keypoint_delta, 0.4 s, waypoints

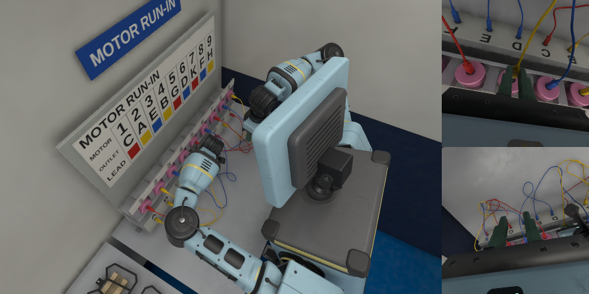R 117 767 581, -8 99 6, -61 0 -79, 30. L -129 905 553, -44 86 24, -48 0 -88, 12. Base. Camera 1910, 0 83 57, 100 1 0

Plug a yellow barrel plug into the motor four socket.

R500500500 L497501503506501510495501488 B500500500
